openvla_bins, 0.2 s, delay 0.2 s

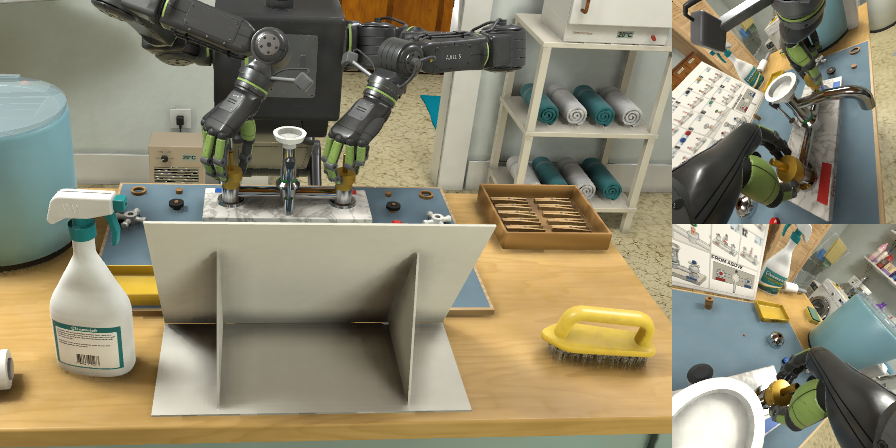R -185 -96 1419, -6 87 50, -68 33 -66, 34, tips 14 22 125, 24 70 126, 7 72 126, -10 40 66, -21 39 60. L 16 -94 1442, -7 86 50, 68 -32 66, 34, tips 15 -22 125, 24 -71 126, 7 -70 126, -10 -40 66, -21 -39 60. Base. Camera 744, 7 -86 -50

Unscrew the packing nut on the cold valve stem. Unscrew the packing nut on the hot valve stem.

127 128 128 133 68 93 40 129 130 127 128 126 128 128 125 127 128 128 127 129 128 127 127 128 129 133 66 92 41 129 124 125 127 131 126 128 131 127 128 128 127 129 127 126 128 128 128
